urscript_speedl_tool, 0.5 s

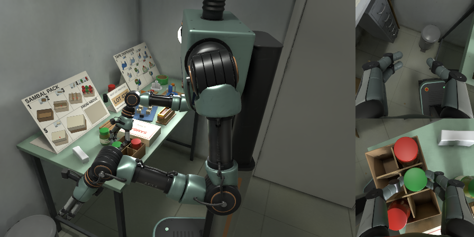R -242 757 937, -30 90 -32, -74 -1 67, 39, tips 0 -28 145, 12 28 146, -12 28 146. L -294 661 516, -57 82 6, 12 0 99, 50, tips 0 34 145, 12 -33 147, -12 -33 147. Base. Camera 847, 3 54 84, 100 -6 0

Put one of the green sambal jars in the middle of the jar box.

speedl(in_tool([0.002, 0.000, -0.004, 0.00, 0.00, 0.00]), a=5) # right
rq_move(156) # right
set_thumb([0.000, -0.052, 0.014]) # right
set_index([0.000, 0.046, 0.010]) # right
set_middle([0.000, 0.043, 0.010]) # right
speedl(in_tool([0.002, 0.000, -0.003, 0.00, 0.00, 0.00]), a=5) # left
rq_move(154) # left
set_thumb([0.000, 0.000, 0.000]) # left
set_index([0.000, 0.000, 0.000]) # left
set_middle([0.000, 0.000, 0.000]) # left
set_base([0.000, 0.000, 0.000])
